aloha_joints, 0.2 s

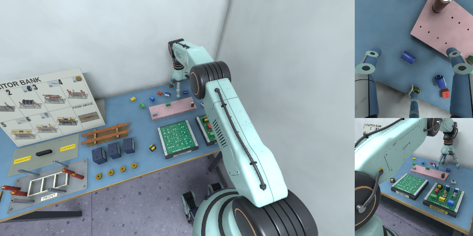R joints -1 63 40 -4 75 -89, 641 -9 836, -12 -7 -99, -3 100 -7, 142, tips 0 -82 147, 71 41 147, -73 44 145. Torso joints 255. Base. Camera 40 191 1489, 52 -15 -84, -28 -96 0
[-0.013, 1.103, 0.692, -0.075, 1.318, -1.558, 1.00, 0.000, -0.082, 0.147, 0.071, 0.041, 0.147, -0.073, 0.044, 0.145, 0.255, 0.000, 0.000, 0.000]

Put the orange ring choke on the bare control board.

[0.008, 1.094, 0.715, -0.081, 1.314, -1.576, 1.00, 0.000, -0.082, 0.147, 0.071, 0.041, 0.147, -0.071, 0.041, 0.147, 0.255, 0.000, 0.000, 0.000]
